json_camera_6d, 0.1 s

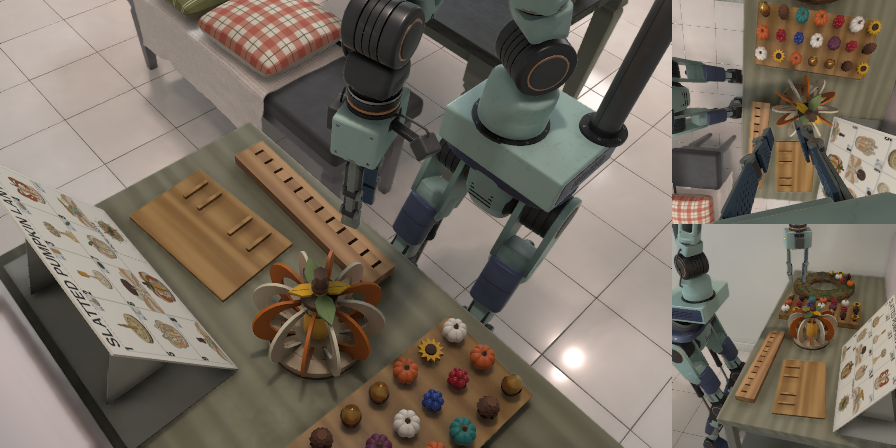R 33 -30 833, -6 61 79, -45 69 -57, 39. Base. Camera 939, 6 -61 -79
{"arm": {"position": [0.033, -0.030, 0.833], "rotation": [0.891, 0.387, -0.237, -0.450, 0.690, -0.567], "gripper": 0.039}, "base": [0.000, 0.000, 0.000]}

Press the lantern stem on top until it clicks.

{"done": true}
